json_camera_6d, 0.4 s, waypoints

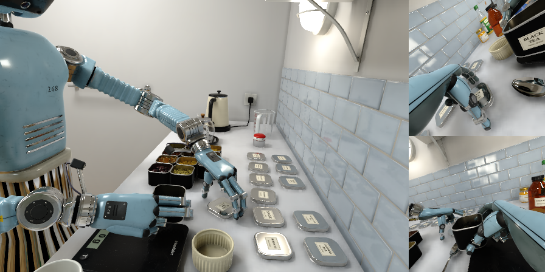R -92 169 572, 25 33 91, 97 -3 -25, 78, tips 15 43 129, 25 138 127, 7 137 127, -10 64 58, -22 63 51. L 46 195 706, -3 96 29, -69 -23 69, 108, tips 16 -23 127, 25 -155 128, 7 -156 127, -9 -63 72, -21 -60 63. Camera 415, 3 -95 -30
{"right": {"position": [-0.092, 0.169, 0.572], "rotation": [0.056, -0.944, 0.324, 0.967, -0.030, -0.253], "gripper": 0.078, "thumb": [0.015, 0.043, 0.129], "index": [0.025, 0.138, 0.127], "middle": [0.007, 0.137, 0.127], "ring": [-0.010, 0.064, 0.058], "little": [-0.022, 0.063, 0.051]}, "left": {"position": [0.046, 0.195, 0.706], "rotation": [-0.725, 0.178, -0.665, -0.688, -0.229, 0.689], "gripper": 0.108, "thumb": [0.016, -0.023, 0.127], "index": [0.025, -0.155, 0.128], "middle": [0.007, -0.156, 0.127], "ring": [-0.009, -0.063, 0.072], "little": [-0.021, -0.060, 0.063]}}

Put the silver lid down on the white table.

{"right": {"position": [-0.125, 0.190, 0.545], "rotation": [0.155, -0.939, 0.308, 0.911, 0.015, -0.412], "gripper": 0.063, "thumb": [0.016, 0.061, 0.129], "index": [0.024, 0.121, 0.128], "middle": [0.007, 0.120, 0.126], "ring": [-0.010, 0.064, 0.058], "little": [-0.021, 0.063, 0.051]}, "left": {"position": [0.039, 0.142, 0.695], "rotation": [-0.704, 0.130, -0.698, -0.706, -0.238, 0.668], "gripper": 0.108, "thumb": [0.016, -0.023, 0.126], "index": [0.025, -0.155, 0.128], "middle": [0.007, -0.156, 0.127], "ring": [-0.010, -0.063, 0.072], "little": [-0.020, -0.060, 0.063]}}
